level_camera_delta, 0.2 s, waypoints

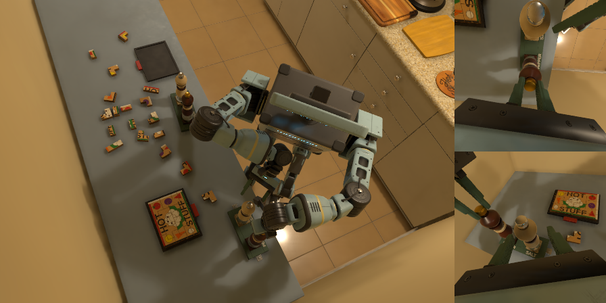R 230 1298 435, -45 64 -62, -81 -1 58, 67. L 265 1282 303, 0 100 0, 96 0 26, 24. Base. Camera 1514, 9 90 44, 99 -10 0

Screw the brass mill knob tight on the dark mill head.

R500500500 L500500500500556500488 B500500500
